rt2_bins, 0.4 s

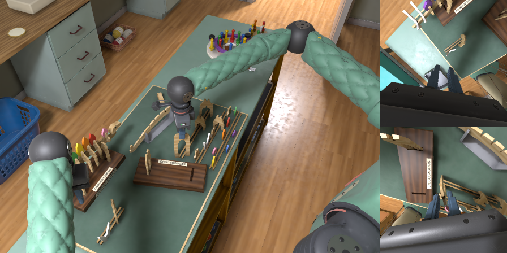R 701 126 149, 0 0 -100, 84 -54 0, 20. L 627 565 276, 0 0 -100, -46 -89 0, 20. Camera 77 653 1069, 50 -46 -73, -67 -74 0

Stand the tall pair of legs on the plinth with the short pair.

0 128 128 111 128 128 128 209 128 128 128 128 128 128 208
